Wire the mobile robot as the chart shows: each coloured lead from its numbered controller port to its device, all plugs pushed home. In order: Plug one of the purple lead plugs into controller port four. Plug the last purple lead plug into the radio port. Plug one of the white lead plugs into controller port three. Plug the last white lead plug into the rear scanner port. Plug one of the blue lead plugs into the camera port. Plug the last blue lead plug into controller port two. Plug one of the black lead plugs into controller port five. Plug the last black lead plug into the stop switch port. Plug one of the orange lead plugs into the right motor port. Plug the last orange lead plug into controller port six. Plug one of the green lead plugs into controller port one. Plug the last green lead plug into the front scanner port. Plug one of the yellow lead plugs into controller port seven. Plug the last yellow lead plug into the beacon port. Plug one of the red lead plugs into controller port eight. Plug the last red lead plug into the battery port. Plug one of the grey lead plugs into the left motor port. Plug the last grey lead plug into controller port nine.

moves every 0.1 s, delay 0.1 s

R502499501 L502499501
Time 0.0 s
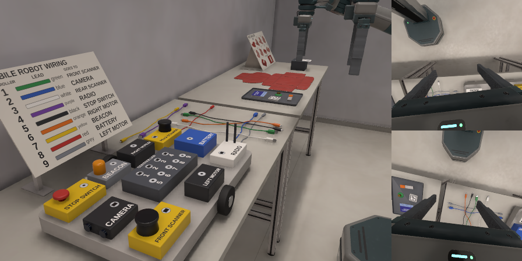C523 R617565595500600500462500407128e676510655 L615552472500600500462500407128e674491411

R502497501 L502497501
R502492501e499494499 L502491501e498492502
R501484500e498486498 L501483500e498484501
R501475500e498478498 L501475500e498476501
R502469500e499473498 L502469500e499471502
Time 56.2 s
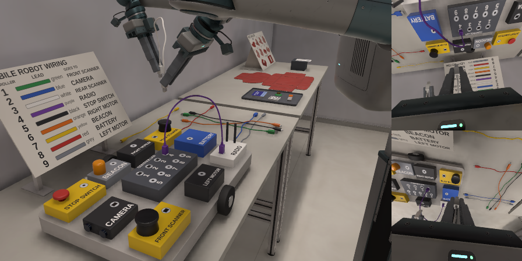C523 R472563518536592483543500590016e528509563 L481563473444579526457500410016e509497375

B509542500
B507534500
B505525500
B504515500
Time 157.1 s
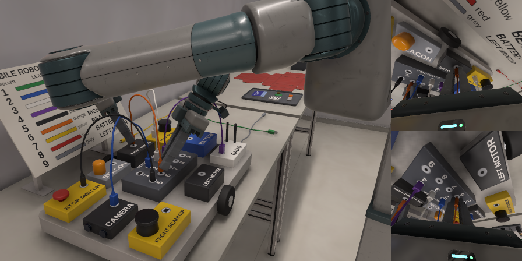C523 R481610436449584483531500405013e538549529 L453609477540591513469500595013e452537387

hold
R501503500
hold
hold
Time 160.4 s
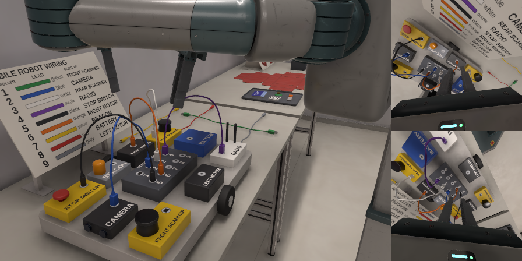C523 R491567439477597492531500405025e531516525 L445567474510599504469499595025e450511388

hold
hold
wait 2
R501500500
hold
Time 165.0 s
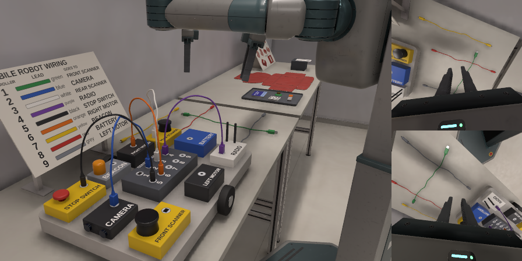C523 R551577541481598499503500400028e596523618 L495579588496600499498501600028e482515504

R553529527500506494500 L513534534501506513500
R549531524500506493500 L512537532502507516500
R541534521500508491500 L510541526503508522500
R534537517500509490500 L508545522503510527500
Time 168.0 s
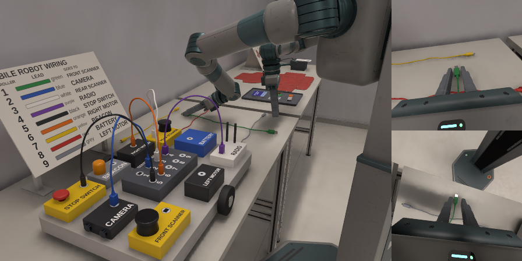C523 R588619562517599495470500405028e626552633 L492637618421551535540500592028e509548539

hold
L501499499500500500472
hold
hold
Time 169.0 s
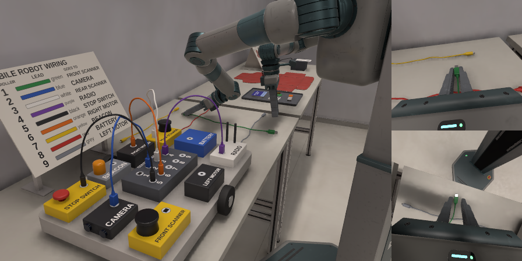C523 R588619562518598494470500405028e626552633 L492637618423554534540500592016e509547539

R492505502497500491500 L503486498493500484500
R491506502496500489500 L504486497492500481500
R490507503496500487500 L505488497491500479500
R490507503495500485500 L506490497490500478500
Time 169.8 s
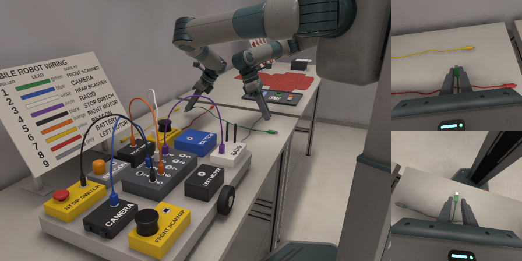C523 R581624564546588485470500405028e617554627 L495631616453586520540500592016e499534533

R490507503496500485500e473494481 L506493497491500479500
R490507503496500485500e472496478 L506493498491500479500
R490507503495500485500e471496476 L507494498491500479500
R490507503495500485500e469495473 L507494497491500479500
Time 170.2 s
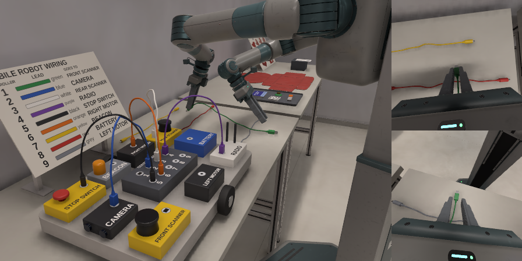C523 R577627565563575480470500405028e606552618 L497629616479597509540500592016e497531531

R491506503496500486500e471495472 L507494497492500480500
R492505503496500488500e473496472 L506494497493500482500
R494504502497500491500e480496477 L505495498494500487500
R497502502498500494500e485496483 L504496499496500491500
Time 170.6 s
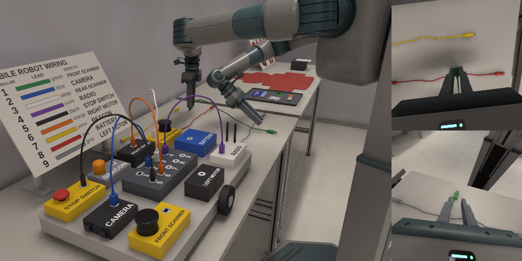C523 R574629566573564477470500405028e599551611 L498627615499600501540500592016e499533532

R499501501
L503498499
hold
L502499499
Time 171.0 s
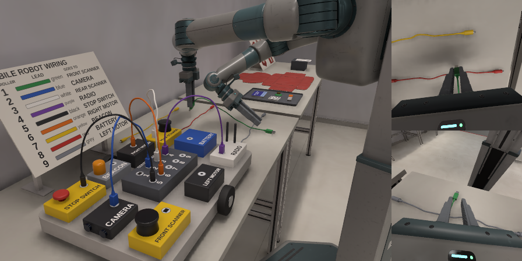C523 R573629566575561476469500405028e595550607 L499627615505600498540500592016e500534534

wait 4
R502499500 L502499500
hold
hold
R508501498500504500500
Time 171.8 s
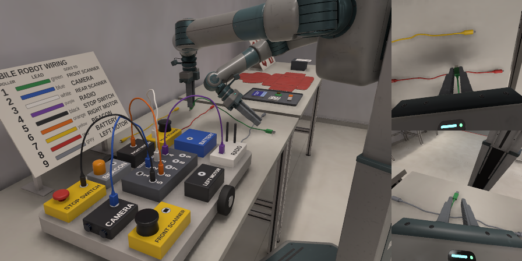C523 R573629566575561476470500405028e595550607 L499627615504600498540500592016e500534534

R515504497500509500500
R524509495500515500500
R529512494500517501500
R526515494500514501500
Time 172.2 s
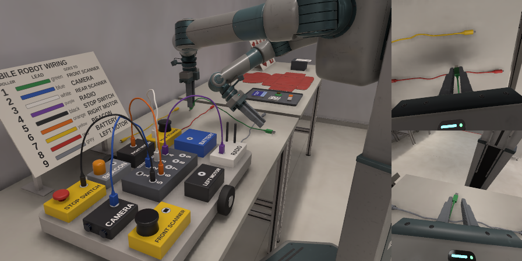C523 R579632565571562466457500410028e603552615 L499627615504600499540500592016e500534534

R519515495500509500500
R510513496
R505509498
hold
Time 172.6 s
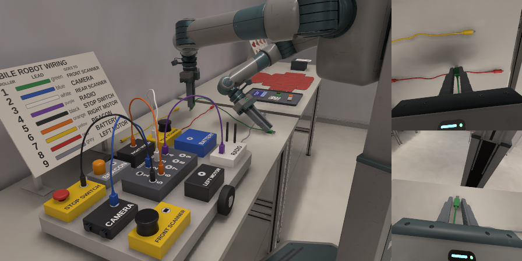C523 R584637564568562461450500413028e608556618 L499627615504600498540500592016e500534534

hold
R501500500
R501500500500500501472
hold
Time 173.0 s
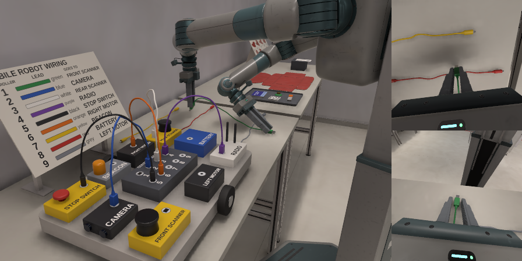C523 R584637564568562461450500413025e608556618 L499627615504600498540500592016e500534534

hold
hold
hold
R500496500501500501500 L502497499
R499491500503500504500 L502496499499500499500
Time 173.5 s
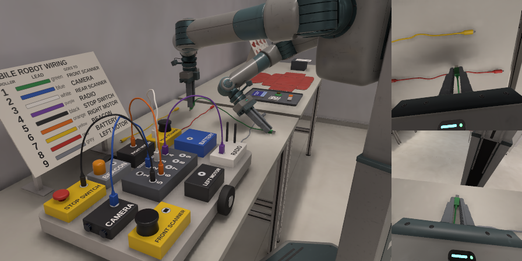C523 R584637564568562461450500413016e608556618 L499627615504600498540500592016e500534534

R495483501505500508500e502477513 L503493498499500497500
R492474502507500512500 L505489496498501495500
R488464501509500516500 L507480493497501494500
R484456499511499519500 L509471491497501494500
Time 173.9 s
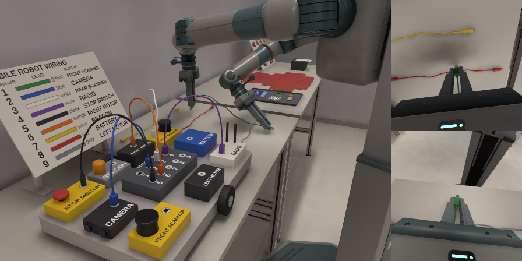C523 R582632565562571465450500413016e609550622 L500625614508600497540500591016e500534534

R481448495511499521500 L511459488497500494500e493481497
R479443492511499521500 L513450485497500493500e490475493
R478439489511499521500 L514442482497500493500e488471491
R477438488512499521500 L515439481496501492500e490472490
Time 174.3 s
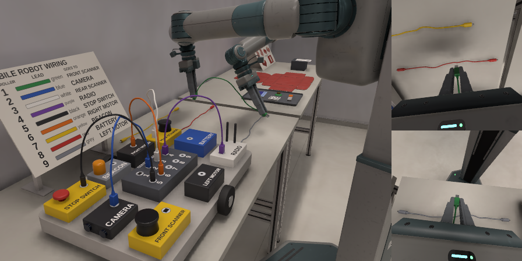C523 R575615563542587476451500413016e610533629 L503611611515599494541500591016e497528532

R477439487512499521500 L515438481496501492500e492473492
R477440487511499521500 L516440482496501492500e494474494
R477445488511499521500 L515445482496501493500
R478451489511499521500 L515452483496501493500
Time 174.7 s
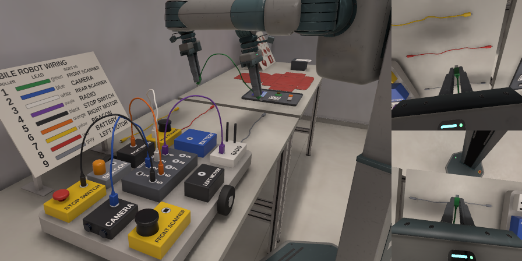C523 R567594559519598490452500412016e607512629 L507591605523597490542499591016e493518527

R478458490511499521500 L514461483496501493500
R479465491511499521500 L513467484496501492500
R479470491511498521500 L513473485496501493500
R479472492511498522500 L513475486496501493500
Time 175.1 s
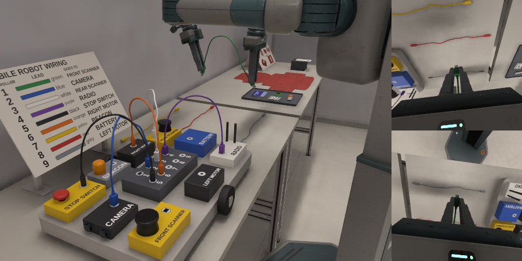C523 R558580555492600505453500411016e604494624 L512577599532594485543500590016e491512523

R479473492511499522500 L513476486496501493500
R480473492511499522500 L514477486496501493500
R480473492511499522500e491474480 L513477486497501493500e499494497
R480473492511499522500 L513477486497500493500e499492498
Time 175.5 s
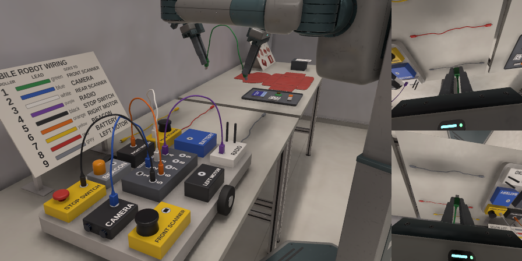C523 R551572553470594515455500411016e602487619 L516571595538591482544500590016e490511522

R481475493510499520500 L512478486497500493500e499493499
R484477494509499518500 L511480488497500494500e499497498
R488482496507499514500 L509485491497501496500
R493489497504499510500 L507491494498501497500
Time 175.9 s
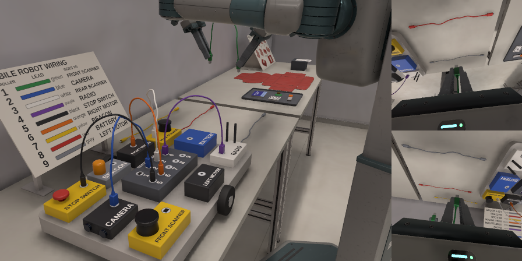C523 R544563551448581526456500410016e597478610 L519563590545587478544500590016e489508520

R497495498
R499497500501500502500 L503497499
hold
hold
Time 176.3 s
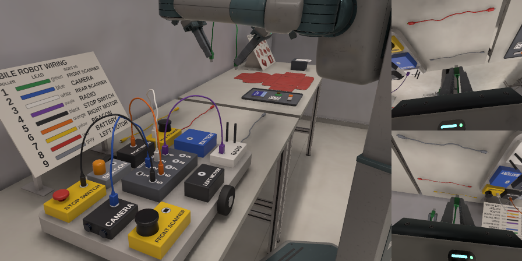C523 R543562550444579527456499410016e596477609 L520562590546586477544500590016e489508520

hold
hold
B499501500
R502499500 B497505499
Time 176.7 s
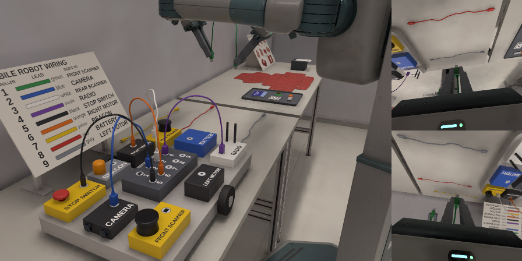C523 R543562550444579527456500410016e596477608 L520562590546586477544500590016e489508520

B493511499
B490518499
B486524499
B483529499
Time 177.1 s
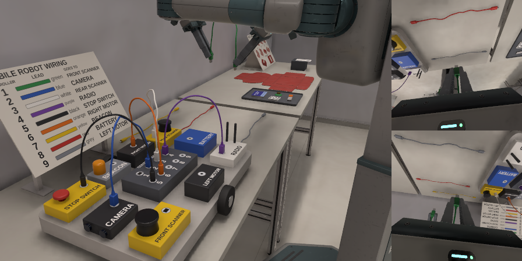C523 R541562545444579527456499410016e595477604 L519562585546586477545500589016e487508515

B479534499
B476539499
L501499499 B473544498
B471548498
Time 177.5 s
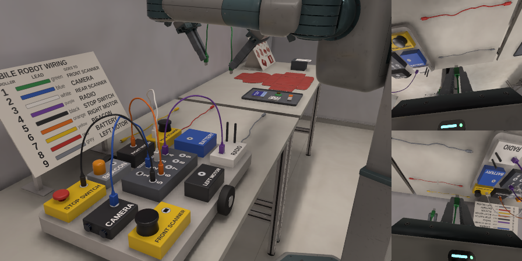C523 R536562529445579527456500410016e590477589 L513562568546586477545500589016e482508500

B469552498
B467556498
B465559498
B463561498
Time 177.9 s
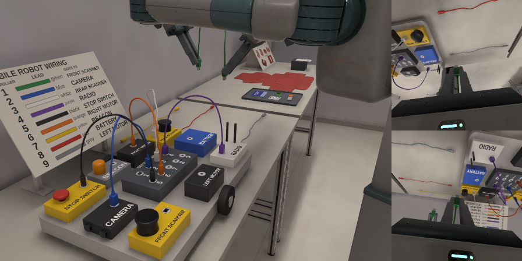C523 R526562501445579528455500411016e580477558 L503562541546586476546500589016e471508471

B462563498
B462564497
B462564497
B461564498
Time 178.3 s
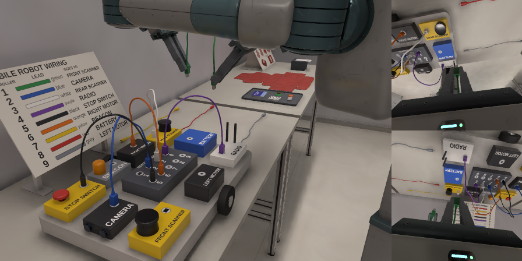C523 R517562476445579528454500411016e572477537 L495562516546586476546500589016e463508450

B461564498
B462563497
B464561497
B465559498
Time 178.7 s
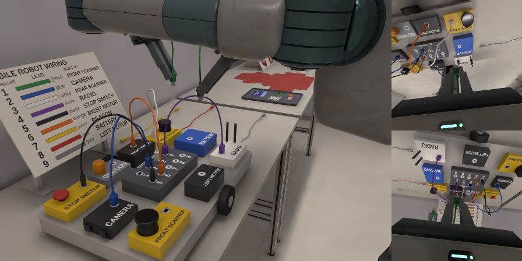C523 R506562447445579528454500411016e562477508 L485562487546586476547500588016e453508422

B467556498
B468552498
B471548498
B473545499
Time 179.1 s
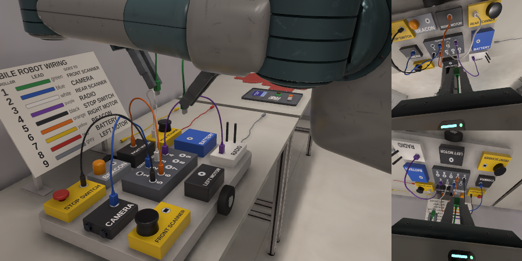C523 R496562420446579529453500412016e552477477 L474562460546586476547500588016e441508392

B476540499
B479535499
B483529499
B486524499
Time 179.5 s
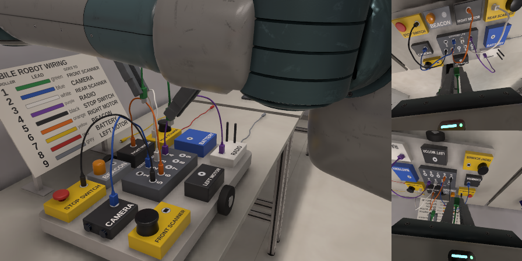C523 R490562405446579529453500412016e547477464 L469562445546586476548500588016e436508379

B489518499
B493512499
B497506500
hold
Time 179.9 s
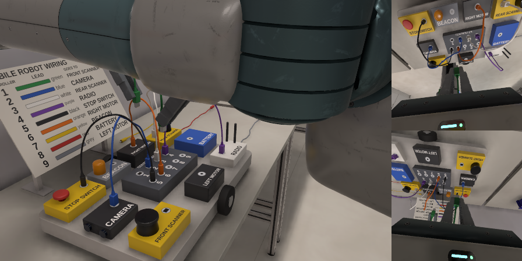C523 R488562398446579529453500412016e544477455 L466562438545586475548500588016e433508370

hold
hold
hold
hold
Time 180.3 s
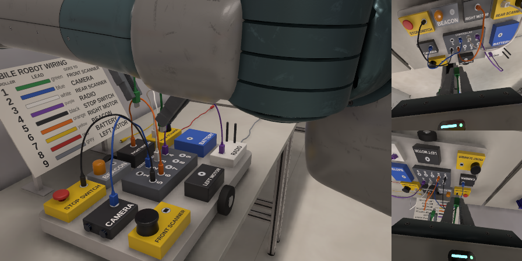C523 R488562399446579529453500412016e543477455 L466562439545586475548500588016e432508370

hold
R502504500 L502504499
R502511500 L502511500
R502524499500499500500 L501523498500499501500
